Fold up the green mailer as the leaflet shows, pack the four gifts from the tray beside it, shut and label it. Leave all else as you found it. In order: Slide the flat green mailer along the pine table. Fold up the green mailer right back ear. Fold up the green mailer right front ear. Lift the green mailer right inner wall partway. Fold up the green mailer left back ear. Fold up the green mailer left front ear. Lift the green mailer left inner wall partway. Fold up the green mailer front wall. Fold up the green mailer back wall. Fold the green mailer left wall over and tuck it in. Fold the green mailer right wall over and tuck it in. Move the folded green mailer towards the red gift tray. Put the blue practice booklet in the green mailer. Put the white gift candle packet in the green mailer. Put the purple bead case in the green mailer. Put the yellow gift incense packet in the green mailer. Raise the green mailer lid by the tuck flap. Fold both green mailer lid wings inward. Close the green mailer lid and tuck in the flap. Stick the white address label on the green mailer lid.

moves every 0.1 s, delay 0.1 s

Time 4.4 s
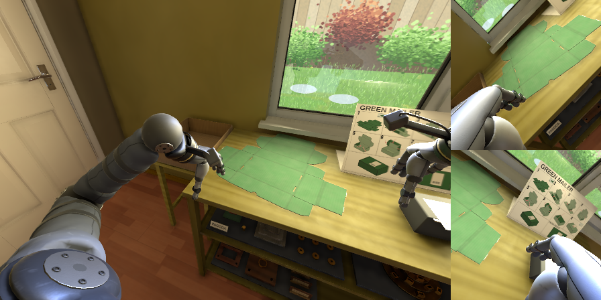C533 R599576329500600500556500583096t515488623i521606624m504606625r487607622l472604602e620562244 L487591347500600500444500417096t515512623i521394624m504394625r488393622l472396602e409591329 E534533

hold
E490506
E465522
E432543
E406560
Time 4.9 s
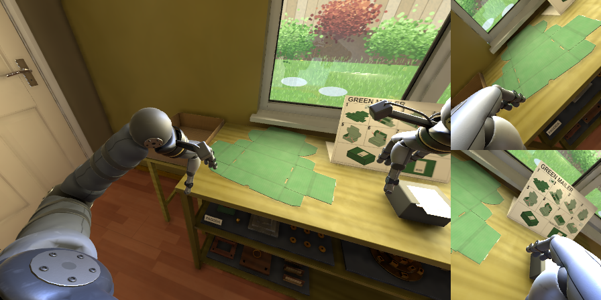C537 R586574341500600500545500589096t515488623i521606624m504606625r487607622l472604602e617561260 L472590345500600500455500411096t515512623i521394624m504394625r488393622l472396602e397590317 E527537

E395567
E404561
E432543
hold
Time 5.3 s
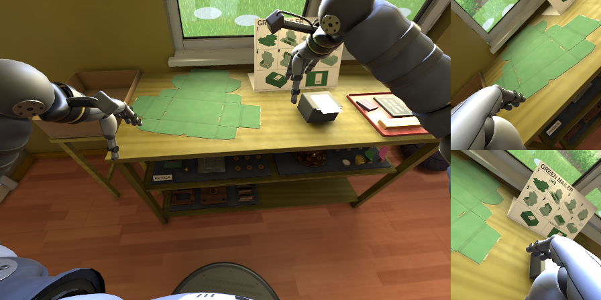C552 R534570369500600500505500600096t515488623i521606624m504606625r487607622l472604602e596556307 L429585327500600500495500400096t515512623i521394624m504394625r488393622l472396602e371585271 E503553

hold
hold
hold
hold
hold
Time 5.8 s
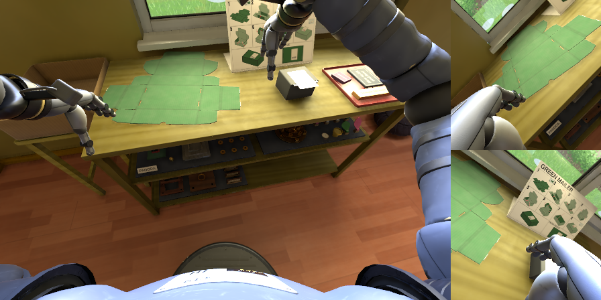C554 R527569371500600500500500600096t515488623i521606624m504606625r487607622l472604602e592556313 L424584324500600500500500400096t515512623i521394624m504394625r488393622l472396602e369584265 E500554

hold
R500498500 L500498500
R500492500e500492500 L500492500e500492500
R500484500e500484500 L500484500e500484499
R500477499e500478500 L500477499e500478500
R500474499e499476500 L501474499e500476503
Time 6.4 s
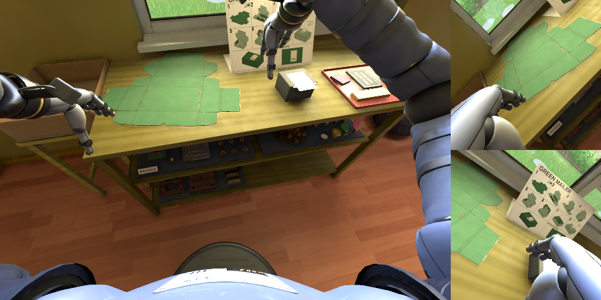C554 R527569371500600500500500600096t515488623i521606624m504606625r487607622l472604602e591554313 L424584324500600500500500400096t515512623i521394624m504394625r488393622l472396602e369583265 E500554

R500475500e499477500 L500476500e500477503
R500480500e500480500 L500480501e500481501
R500481500e500481500 L500480500e500481500
R500481500e500481500 L500480500e500480500
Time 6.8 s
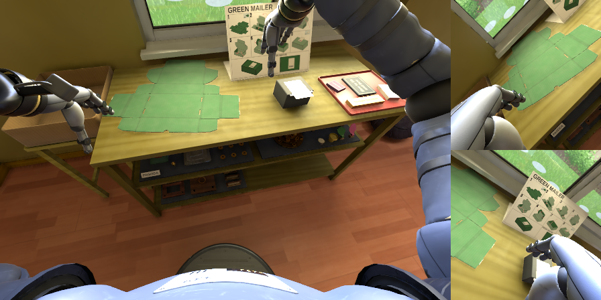C554 R527567371500600500500500600096t515488623i521606624m504606625r487607622l472604602e591554313 L424583324500600500500500400096t515512623i521394624m504394625r488393622l472396602e369582266 E500554

R500481500e500481500 L500481500e500481500
R500482500e500482500 L500482500e500482499
R500485500e501483499 L500485500e500482496
R500491499e502488499 L500491499e499488495
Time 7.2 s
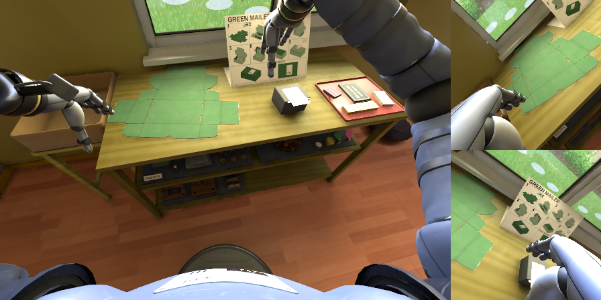C554 R527568371500600500500500600096t515488623i521606624m504606625r487607622l472604602e591554313 L424583324500600500500500400096t515512623i521394624m504394625r488393622l472396602e369583265 E500554

Le500496497
L500500500
hold
hold
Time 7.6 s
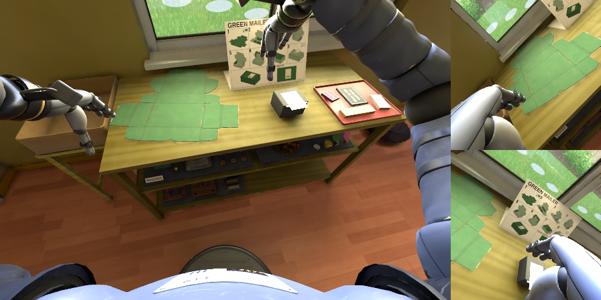C554 R527570371500600500500500600096t515488623i521606624m504606625r487607622l472604602e592556313 L424585324500600500500500400096t515512623i521394624m504394625r488393622l472396602e369585264 E500554

R500499500
B500500502
B500500510
B500500520
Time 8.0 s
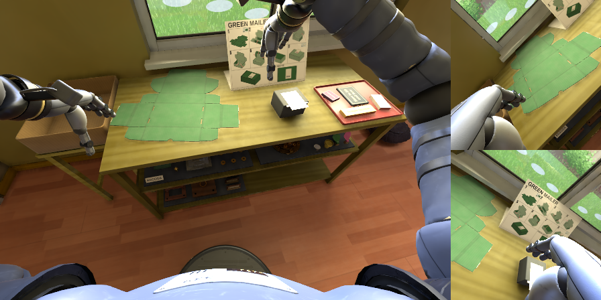C554 R527570371500600500500500600096t515488623i521606624m504606625r487607622l472604602e591556313 L424585324500600500500500400096t515512623i521394624m504394625r488393622l472396602e369585264 E500554

B500500531
R498499500 B500500541
L499500499 B500500550
B500500557
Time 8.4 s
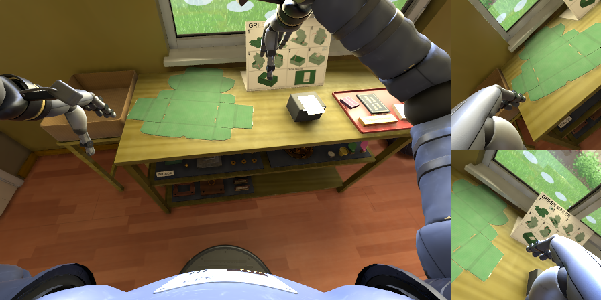C554 R526569371500600500500500600096t515488623i521606624m504606625r487607622l472604602e591556313 L424585323500600500500500400096t515512623i521394624m504394625r488393622l472396602e369585264 E500554

R499500499 B500500563
L499499499 B500500569
R499500500 B500500573
B500500576
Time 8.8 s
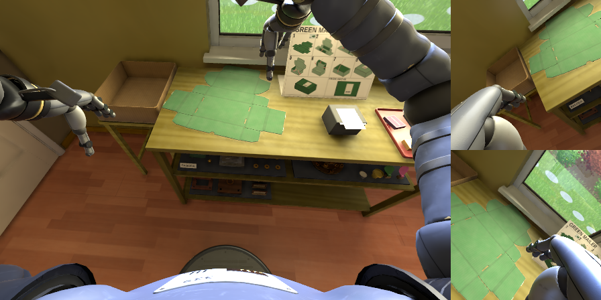C554 R526570371500600500500500600096t515488623i521606624m504606625r487607622l472604602e591556313 L423585323500600500500500400096t515512623i521394624m504394625r488393622l472396602e369585264 E500554

B500500578
B500500578
B500500576
B500500573
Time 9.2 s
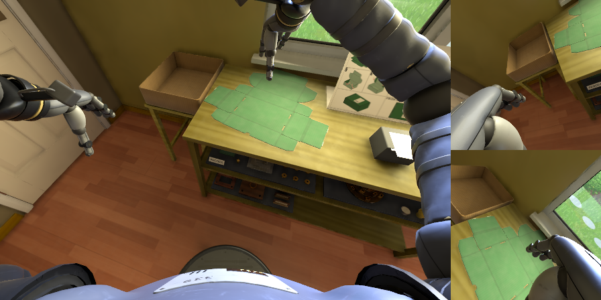C554 R526570371500600500500500600096t515488623i521606624m504606625r487607622l472604602e591556313 L423585323500600500500500400096t515512623i521394624m504394625r488393622l472396602e369585264 E500554

B500500569
B500500563
B500500556
L501500500 B500500548
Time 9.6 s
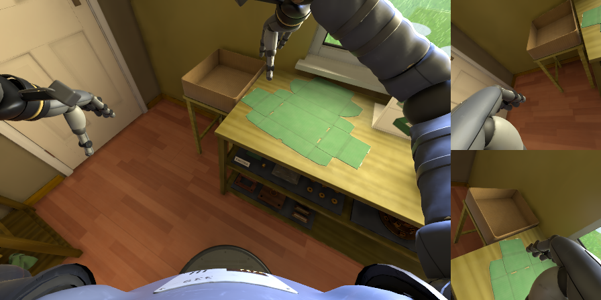C554 R526570371500600500500500600096t515488623i521606624m504606625r487607622l472604602e591556313 L423585323500600500500500400096t515512623i521394624m504394625r488393622l472396602e369585264 E500554

B500500539
R502500499 B500500530
B500500520
R502500500 B500500509
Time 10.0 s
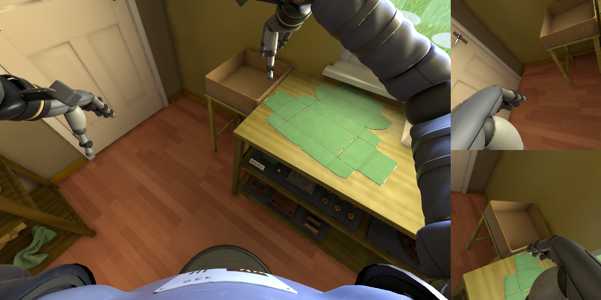C554 R526570371500600500500500600096t515488623i521606624m504606625r487607622l472604602e592556313 L424585323500600500500500400096t515512623i521394624m504394625r488393622l472396602e369585264 E500554

L502500501 B506500501
R502500500 B520500499
B535500499
B544500500
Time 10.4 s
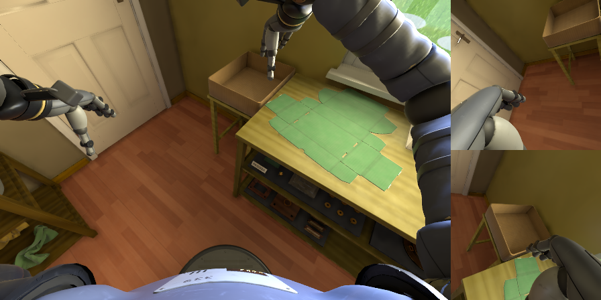C554 R527569371500600501500499600096t515488623i521606624m504606625r487607622l472604602e592556314 L424584324500600501500501400096t515512623i521394624m504394625r488393622l472396602e369585266 E500554

B545500500
B537500500
B522500499
R500496495 L500497495 B507500497
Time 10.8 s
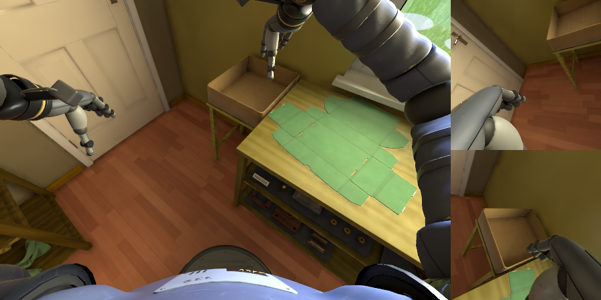C555 R527570371500600499500501600096t515488623i521606624m504606625r487607622l472604602e592556311 L424585323500600499500499400096t515512623i521394624m504394625r488393622l472396602e369585263 E500554

B499500490
B498500477
L501500501 B500500464
R503502502 L502501503 B501500453
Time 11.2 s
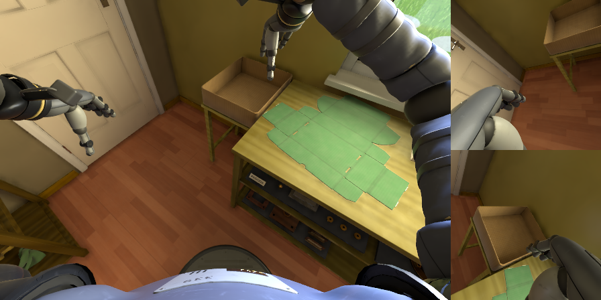C554 R527569371500600500500500600096t515488623i521606624m504606625r487607622l472604602e592556313 L424585324500600500500500400096t515512623i521394624m504394625r488393622l472396602e370585265 E500554

L502500502 B500500444
B500500436
R501499498 L501499498 B500500430
R501500500 B500500427
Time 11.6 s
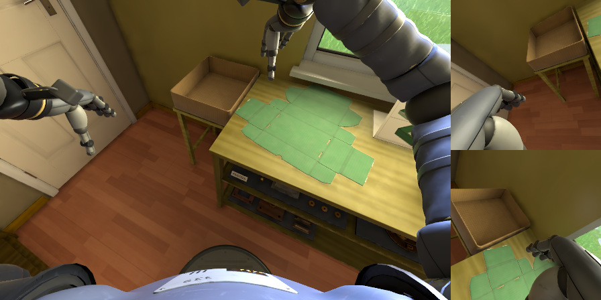C554 R527569371500600500500500600096t515488623i521606624m504606625r487607622l472604602e592556313 L424585324500600500500500400096t515512623i521394624m504394625r488393622l472396602e370585265 E500554

L501500501 B500500426
B500500426
B500500429
B500500434
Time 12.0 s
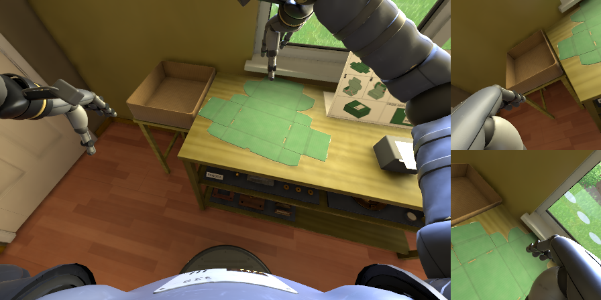C554 R527570371500600500500500600096t515488623i521606624m504606625r487607622l472604602e592556312 L424585324500600500500500400096t515512623i521394624m504394625r488393622l472396602e369585265 E500554

B500500442
B500500451
B500500461
L499500499 B500500472
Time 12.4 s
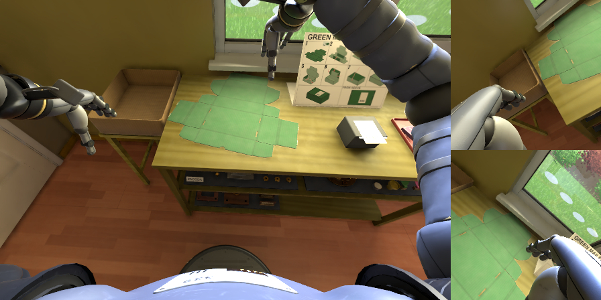C554 R527570371500600500500500600096t515488623i521606624m504606625r487607622l472604602e591556314 L424585324500600500500500400096t515512623i521394624m504394625r488393622l472396602e369585263 E500554

R498499500 B500500485
R497499500 L498500499
hold
hold
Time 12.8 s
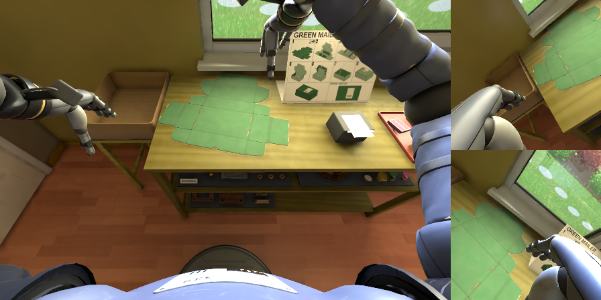C554 R527569371500600500500500600096t515488623i521606624m504606625r487607622l472604602e592556313 L424585324500600500500500400096t515512623i521394624m504394625r488393622l472396602e369585265 E500554

hold
hold
B504500500
B515500500
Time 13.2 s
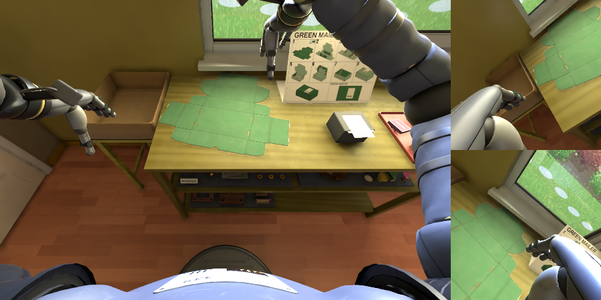C554 R527569371500600500500500600096t515488623i521606624m504606625r487607622l472604602e591556313 L424584324500600500500500400096t515512623i521394624m504394625r488393622l472396602e369585265 E500554

B528500500
B533500500
B527500499
B513500499
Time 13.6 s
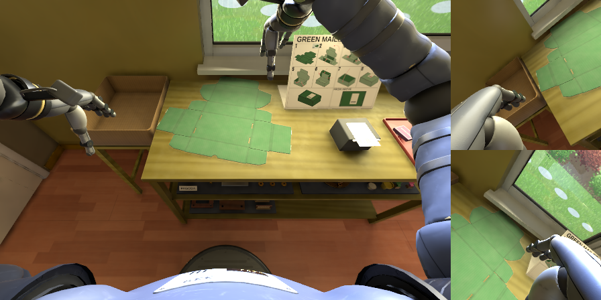C555 R527570371500600499500501600096t515488623i521606624m504606625r487607622l472604602e592556311 L424585323500600499500499400096t515512623i521394624m504394625r488393622l472396602e369584262 E500554

hold
hold
hold
hold
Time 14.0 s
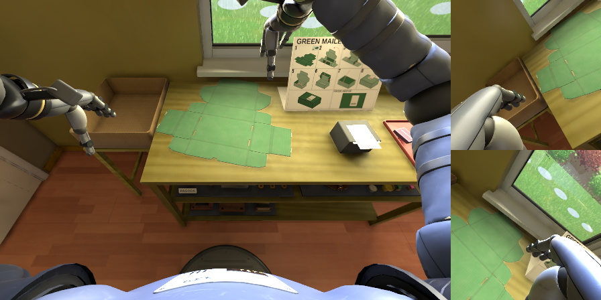C554 R527569371500600500500500600096t515488623i521606624m504606625r487607622l472604602e592556314 L424584324500600500500500400096t515512623i521394624m504394625r488393622l472396602e369585266 E500554

hold
hold
hold
hold
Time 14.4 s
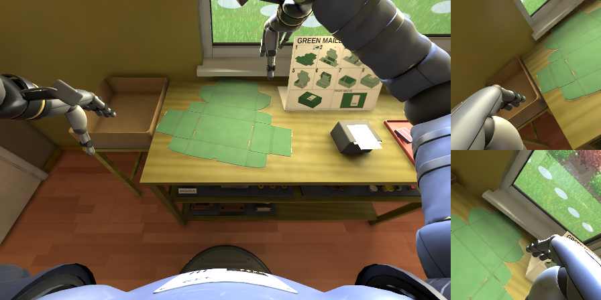C554 R527569371500600500500500600096t515488623i521606624m504606625r487607622l472604602e592556313 L424585324500600500500500400096t515512623i521394624m504394625r488393622l472396602e369585265 E500554

hold
R503507503501500500500t500504501i500496501m500496500r500496500l500497502 L504505510502501501500t500496501i500504501m500504500r500504500l500503502e498497500
R505514503503500500500t500512501i500488501m500488500r500488500l500491505 L507509518504502501500t500489501i500512501m500512500r500512500l500509505e500496502
R508520504504501500500t500511501i500487501m500488500r500488500 L511513527506503502500i500513501m500512500r500512500e505506508
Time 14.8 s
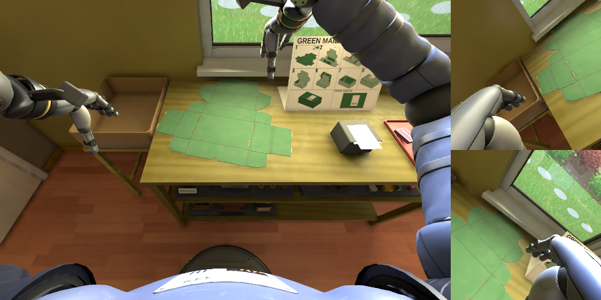C554 R528572372500600502500498600093t515493624i521600626m504602625r488602622l472601604e593558312 L425587328499600503498503400094t515508624i521400626m504398625r488398622l472399604e369584265 E500554

R509524506504501500500t500513500i500488500m500488500r500488500l501491504 L514517535508504502500t500487500i500512500m500512500r500512500l501509504e511515513
R510527508505501500500t500512500i500489500m500488500r500488500l501490503 L515519539509504502500t500488500i500511500m500512500r500512500l501510503
R511529508506501500500t500512500i500489500m500488500r500488500l501490502 L515520541510504502500t500487500i500511500m500512500r500512500l500510502
R512530508506501500500t500513500i500489500m500488500r500488500l500488501 L516520540510504502500t500486500i500511500m500512500r500512500l500512501e520525512
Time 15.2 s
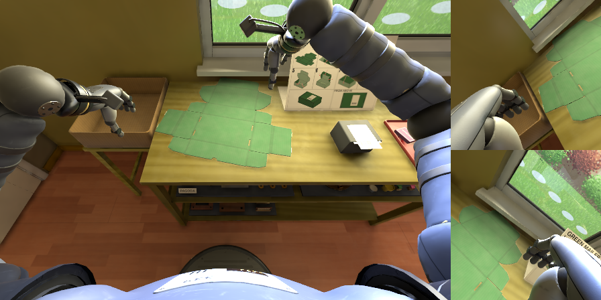C554 R532584375500600510502490600061t515508624i521584626m504586625r488586622l473588609e598565308 L431594345496599515492515401062t515492624i521416626m504415625r488414622l473412609e375591271 E500554

R511531507506500500500t500511500i500489500m500488500r500488500l500488500 L516520539510504503500t500488500i500511500m500512500r500512500l500512500e522525512
R511532508506500500500t500510500i500488500m500488500r500488500l500488500 L516520540510504503500t500490500i500512500m500512500r500512500l500512500
R512532508506501500500t500509500i500494500m500495500r500495500l500495500 L515521541510504502500t500492500i500506500m500505500r500505500l500505500
R512531508506501500500t500502500i500495500m500495500r500495500l500496500 L515520541510504502500t500498500i500505500m500505500r500505500l500504500
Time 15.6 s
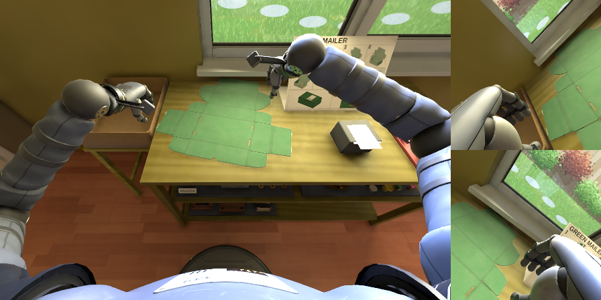C554 R537598379501598519502481598035t515521624i521571626m504572625r488572622l473574609e603573303 L438603363494595529485528405035t515479624i521429626m504428625r488428622l472426609e384600277 E500554

R512531508506501500500t500503500r500498500 L515520540510504503500t500497500
R512531508507501500500t500502499i500496499e507513489 L515520540510504503500i500503499m500502499
R512532508507501500500t501511498i500494499m500497499 L515521540510505502500t501489498i500506499m500503499
R512532508506501500500t500501500i500501500m500499500 L515521540510505502500t500499500i500499500m500501500
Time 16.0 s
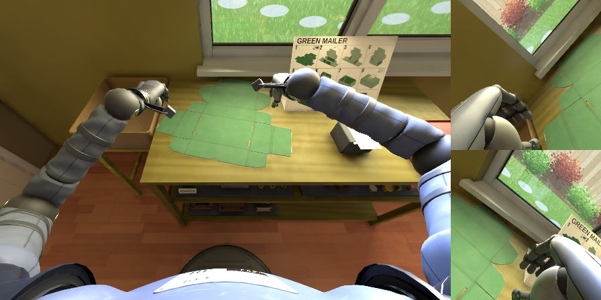C554 R542612384501596528504472596027t515526624i521567625m504569625r488570622l473572609e606580298 L445613382492590543477540411028t515475624i521433625m504431625r488430622l473428609e393606282 E500554

R512531508506501499500 L515521540510504502500
R512530510505501500500m500501500 L515520541510504502500m500499501
R512529513504501500500i500501500 L515521541510504502500i500499500
R512526515503501500500 L512523540509503502500
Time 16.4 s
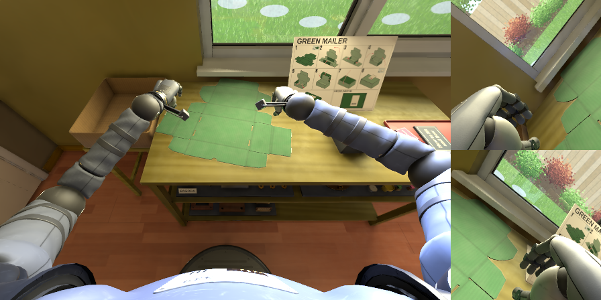C554 R548626389502594535505465593029t515525624i521569625m504569625r488570622l473572609e607587294 L451621400492583556470551420030t515475624i521430625m504431626r488430622l473428609e404610288 E500554

R511524515502500500500e496506501 L509525539507503501500
R511521515 L505526536505502501500
R510517514501500500500 L501527532
R507513511 L499522524
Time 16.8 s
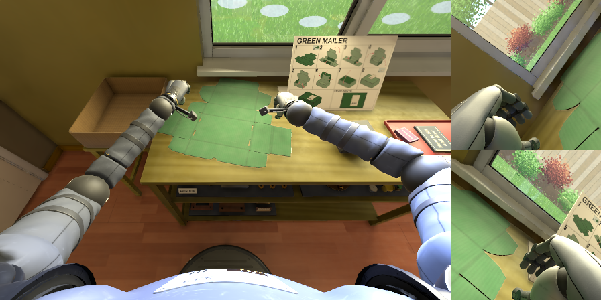C554 R553635395502593537505463593030t515525624i521569625m504569625r488570622l473572609e605589295 L454633416492578562466556424030t515475624i521431625m504431626r488430622l473428609e416609295 E500554

R505509509 L498514515
L498507507
L499502502
R500499500
